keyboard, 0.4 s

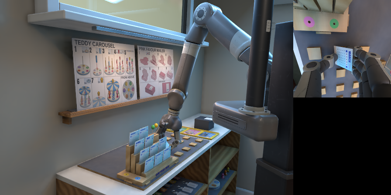R 115 436 1257, -16 98 10, -81 -19 55, 21, tips 0 -25 176, 30 19 178, 0 19 178, -30 19 178. Base. Camera 478, 0 14 99, 100 -3 0

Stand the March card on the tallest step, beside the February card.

> d5 r3 s3 x6 thumb 0 1 0 index 0 -1 0 middle 0 -1 0 ring 0 -1 0
